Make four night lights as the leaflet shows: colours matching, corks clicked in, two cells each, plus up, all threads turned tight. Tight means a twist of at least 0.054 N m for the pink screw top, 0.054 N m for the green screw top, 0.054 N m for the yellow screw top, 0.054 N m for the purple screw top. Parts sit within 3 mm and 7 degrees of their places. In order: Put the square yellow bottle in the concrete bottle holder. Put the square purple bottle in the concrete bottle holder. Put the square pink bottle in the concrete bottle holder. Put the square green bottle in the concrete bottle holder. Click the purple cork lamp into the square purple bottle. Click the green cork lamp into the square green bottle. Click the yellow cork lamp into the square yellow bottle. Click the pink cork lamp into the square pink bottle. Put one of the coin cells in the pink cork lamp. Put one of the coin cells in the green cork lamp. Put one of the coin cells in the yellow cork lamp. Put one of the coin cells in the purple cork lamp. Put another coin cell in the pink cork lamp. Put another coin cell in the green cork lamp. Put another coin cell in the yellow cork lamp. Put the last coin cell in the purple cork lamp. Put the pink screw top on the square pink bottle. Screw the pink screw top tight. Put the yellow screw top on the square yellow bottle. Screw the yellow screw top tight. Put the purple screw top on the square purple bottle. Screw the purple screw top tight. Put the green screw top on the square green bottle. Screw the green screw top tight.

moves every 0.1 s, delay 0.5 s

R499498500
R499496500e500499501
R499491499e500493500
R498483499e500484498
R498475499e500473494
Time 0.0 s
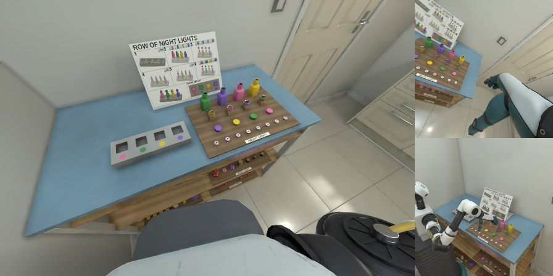C555 R631524324500600500482500598096t515488623i521606624m504606625r487607622l472604602e626532246 E489551

R499469499e498462490
R499465500e495452486
R499469501e497461491
R498472501e499470497
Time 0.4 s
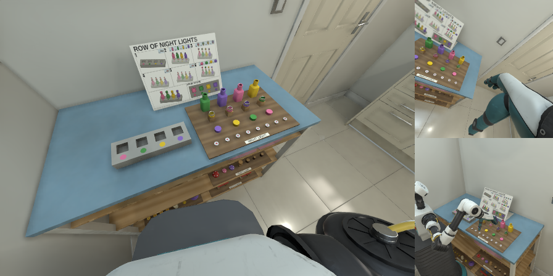C555 R631524325500600500482500598096t515488623i521606624m504606625r487607622l472604602e626533246 E489551

R498474502e501475499
R499473502e500472498
R499474502e501475500
R498474501e501476500
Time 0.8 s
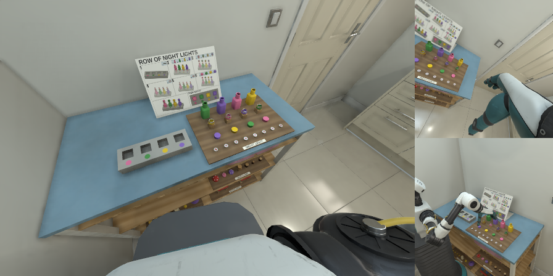C554 R631524327500600500482500598096t515488623i521606624m504606625r487607622l472604602e624526244 E489551

R498475501e501477501
R498476501e501478502
R498480502e504488505
R498487502e505498509
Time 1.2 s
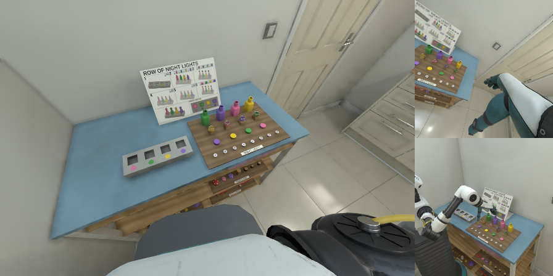C552 R630524330500600500482500598096t515488623i521606624m504606625r487607622l472604602e623526245 E489551

hold
hold
hold
hold
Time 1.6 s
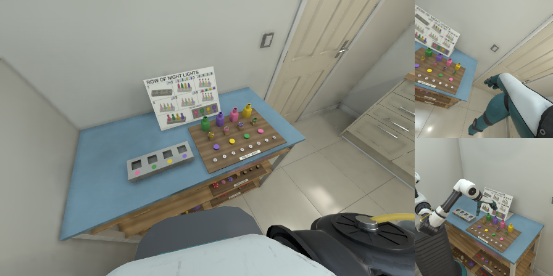C552 R630525332500600500482500598096t515488623i521606624m504606625r487607622l472604602e623525246 E489551

R498497499
hold
B499499503
B497495510
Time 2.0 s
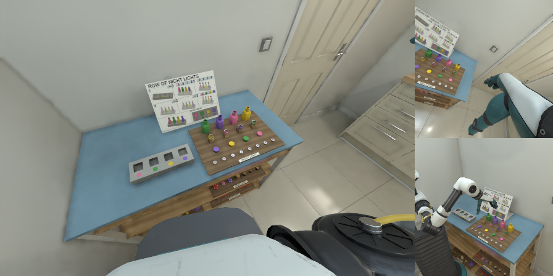C551 R630527332500600500482500598096t515488623i521606624m504606625r487607622l472604602e624529249 E489551

B493490520
B490485530
B487481539
B485476547
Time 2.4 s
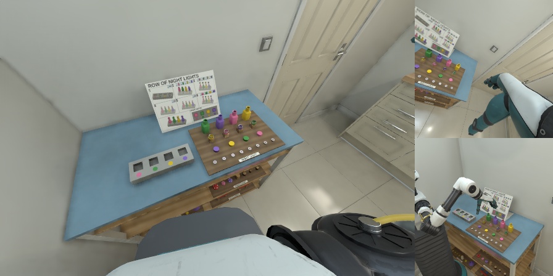C551 R630526332500600500482500598096t515488623i521606624m504606625r487607622l472604602e624528248 E489551

B483473554
B481470559
B480468563
B479467565
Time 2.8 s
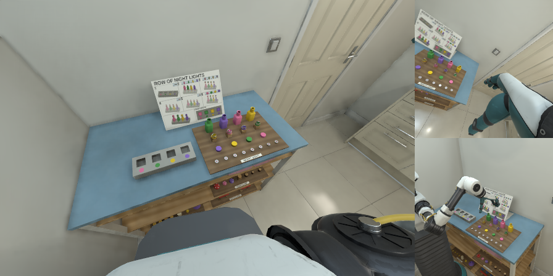C551 R630526332500600500482500598096t515488623i521606624m504606625r487607622l472604602e624528247 E489551

B479466568
B479466568
B480467566
B480469562
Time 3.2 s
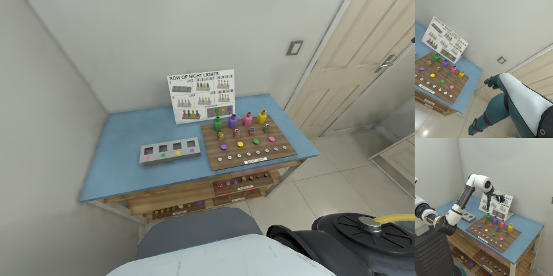C551 R630527332500600500482500598096t515488623i521606624m504606625r487607622l472604602e623528247 E489551

B482471557
B484475551
B486479543
B488483535
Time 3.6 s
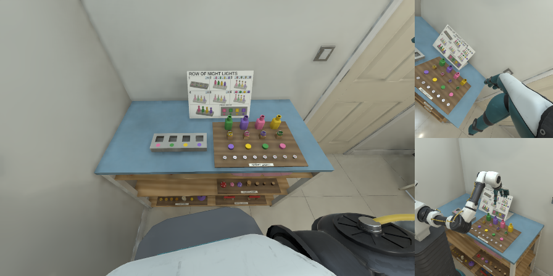C551 R630526332500600500482500598096t515488623i521606624m504606625r487607622l472604602e623528247 E489551

B491487526
B495492516
hold
hold
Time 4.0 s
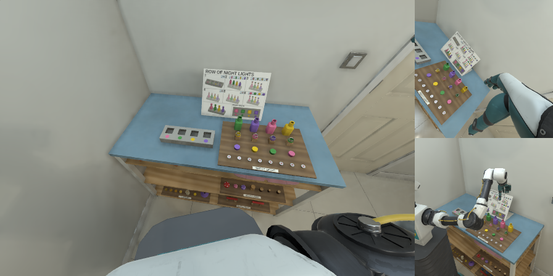C551 R629527332500600500482500598096t515488623i521606624m504606625r487607622l472604602e622528247 E489551

hold
hold
hold
hold
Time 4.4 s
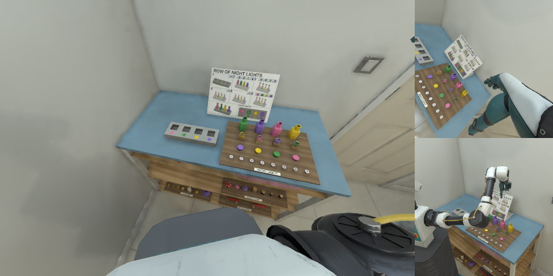C551 R629527332500600500482500598096t515488623i521606624m504606625r487607622l472604602e623528248 E489551

E490499
E466497
E438494
E421492
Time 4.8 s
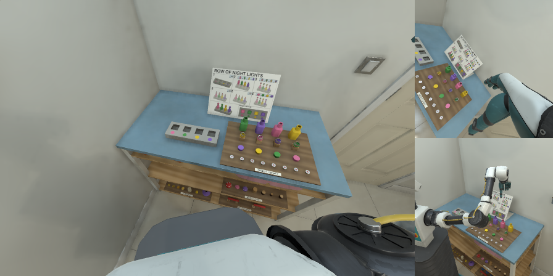C551 R630526332500600500482500598096t515488623i521606624m504606625r487607622l472604602e625528248 E489551

E426492
E450495
hold
hold
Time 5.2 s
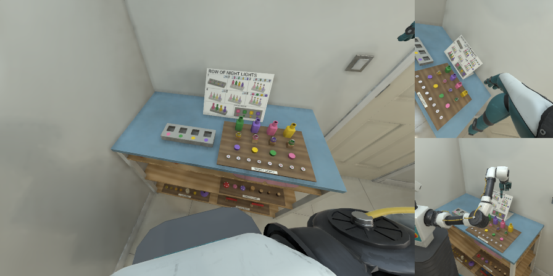C551 R623527340500600500475500597096t515488623i521606624m504606625r487607622l472604602e623528256 E486551

hold
hold
hold
hold
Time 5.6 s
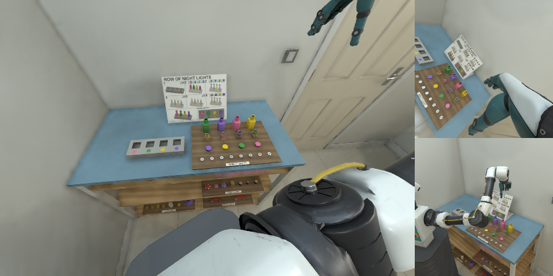C550 R587527369500600500449500586096t515488623i521606624m504606625r487607622l472604602e611529288 E470549

hold
Rr500498500
Ri501500500m501500500r500475500l501490505
Ri502500500m502500500r501445484l504460505
Ri502500500r502441459l507438483
Rr502462446l506448457
Rr501487462l503476456
Rr501499484l500498474
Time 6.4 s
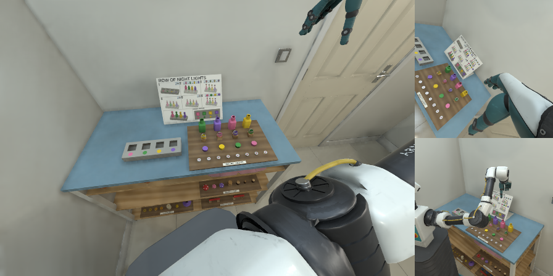C549 R585527370500600500448500585096t515488623i521606624m504606625r487606622l472604602e610529290 E468549

Rl500500493
Rr500500499l501500498
R497501502r500500499l501500498
R495508507499501499500
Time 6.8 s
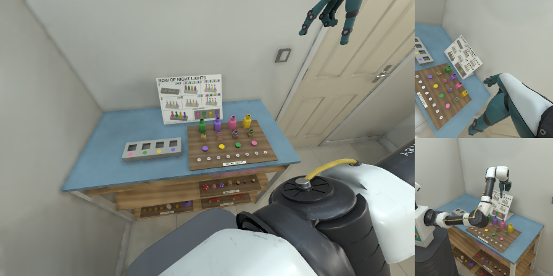C549 R585527370500600500448500585096t515488623i523606624m506606625r489541583l478541587e610529290 E468549

R491517514498503498500
R487527521497504497500
R483536526497505496500
R479546530497506496500
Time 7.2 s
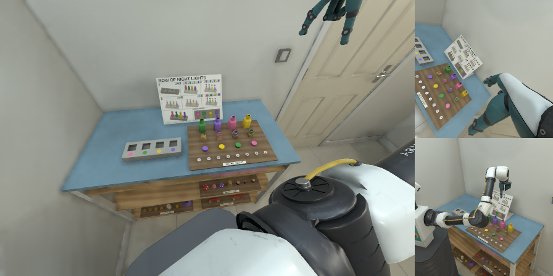C549 R585527371500600500448500585096t515488623i523606624m506606625r490540567l479538562e610529290 E468549

R476553532497508496500
R472560531497508496500
R469565528498508496500e487541523
R466568524500508496500e485550522
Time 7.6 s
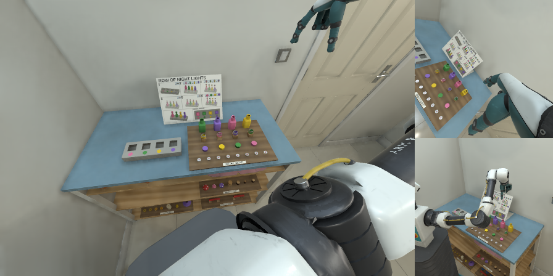C549 R582533375502600498450503587096t515488623i523606624m506606625r490540566l479539560e609532294 E468549

R464570520501508497500e484556518
R463569514502508499500e483554512
R462567508503508501500
R464561502504508501500
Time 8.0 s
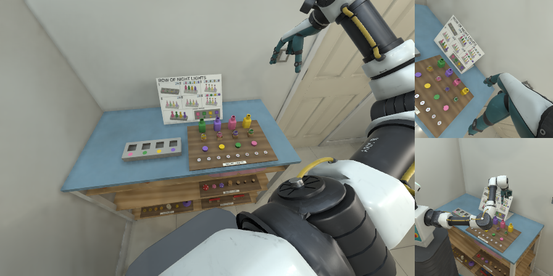C549 R573557388507599492460510591096t515488623i523606624m506606625r490540566l479539560e605544304 E468549

R466556496504507502500
R469548493504507503500
R473541491504506503500
R476534490503506504500
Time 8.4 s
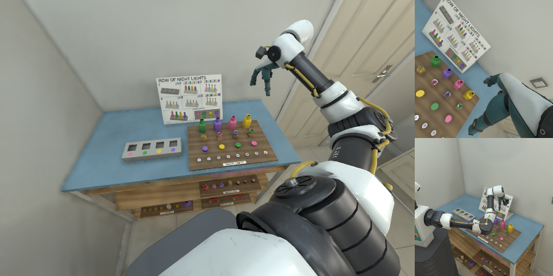C550 R559585395508599492471510595096t515488623i523606624m506606625r490540566l479539560e599565311 E468549

R481526490502505503500
R486517492502503503500
R491510495502502502500
R496503497
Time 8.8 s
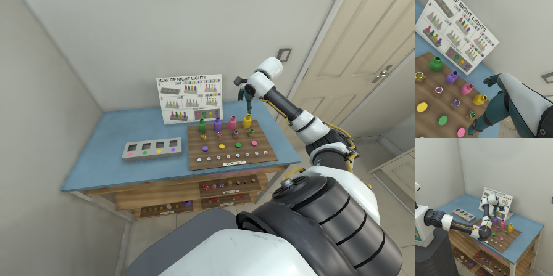C549 R547606394505600496481504598096t515488623i523606624m506606625r490540566l479539560e593584310 E468549

hold
R499499499
hold
hold
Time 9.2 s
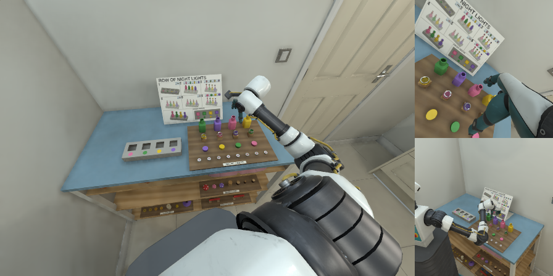C549 R540617391500600500486501599096t515488623i523606624m506606625r490540566l479539560e588596306 E468549

hold
hold
R498497499
hold
R498497499
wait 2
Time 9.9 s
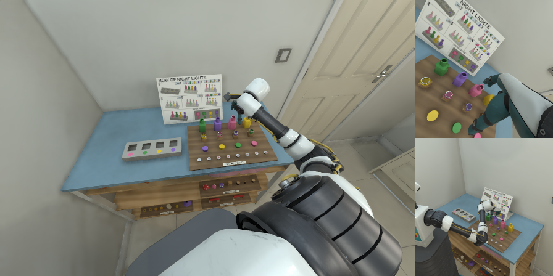C549 R540617391500600500487500599096t515488623i523606624m506606625r490540566l479539560e588597305 E468549

R499499500t500501500i500499500m500499500
R503501504t500512501i500485501m500488500
R508504509
R517509519t500514501i501487500m500488500
R524515527t500511500i501489500m500488500
R531519535t500512500i500495500m500488500
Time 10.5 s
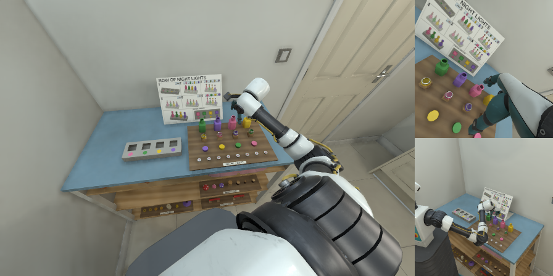C549 R540617391500600500487500599096t515488623i523606624m506606625r490540566l479539560e588597305 E468549

R533521537t500505500i500495500m500495500
R534521538500499499500t500504500i500497500m500495500
R534521538t500503500i500497500m500498500l500500499
R532521535t501513499i499493500m500493499r500501498l500500498
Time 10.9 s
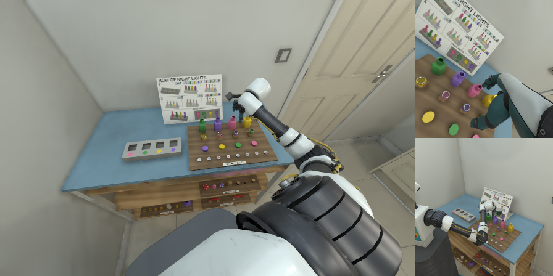C549 R543619394500600500487500599077t515500624i523590625m506594625r490540566l479539560e588597306 E468549

R529522531t500504500i500497500m500498500r500500499l500500499
R518520520t500498500i500501500m501500500r500500501
R509515509r500500501l500500501
R502508501m500501500
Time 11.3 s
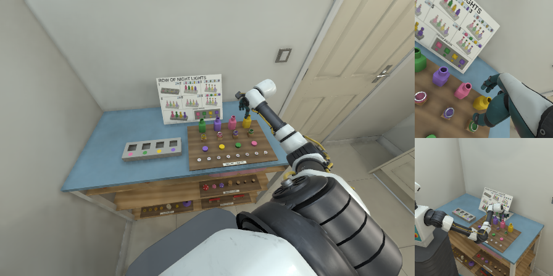C549 R556628409500600499486501599059t515510624i524583625m506584625r490540566l479539560e582598310 E468549

hold
hold
hold
hold
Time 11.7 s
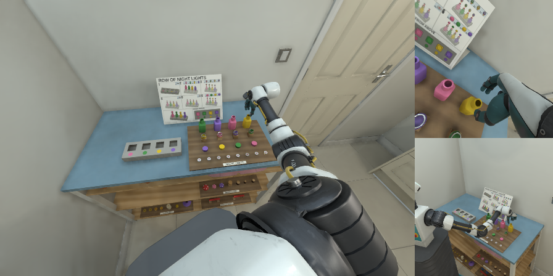C550 R567636421500600499486501599048t515516624i524579625m506580625r490540565l479539559e571597317 E468549

R500506498
R500514498
R500525497500501501500
R500529497
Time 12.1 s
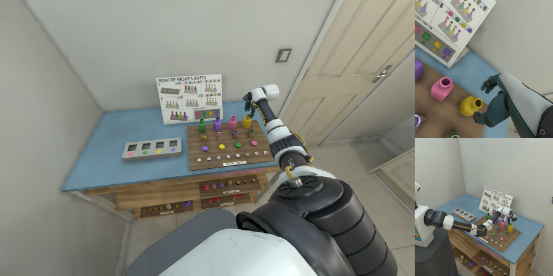C549 R567639422500600499486501599054t515512624i524581625m506581625r490540566l479539560e570598318 E468549

R500527497
R499520498t500507500i500494500m500494500
R499510499t500513500i500488500m500488500
R499504499i500488500m500489500
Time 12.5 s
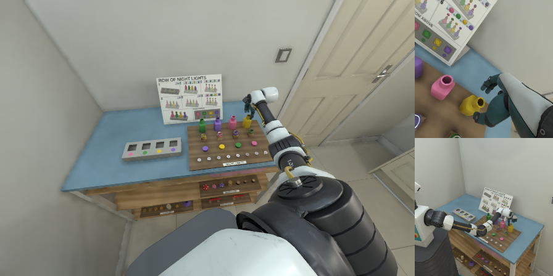C550 R567643422500600499486501599054t515512624i524581625m506581625r490540566l479539560e570599318 E468549

Rt500505499i500499499m500499499l500500499
Rt501516497i499497499m500497498r500500497l501501498
Rt502527492i499492497m500492496l501500497
Rt502526493i499489498m500489497r500500497l501501497
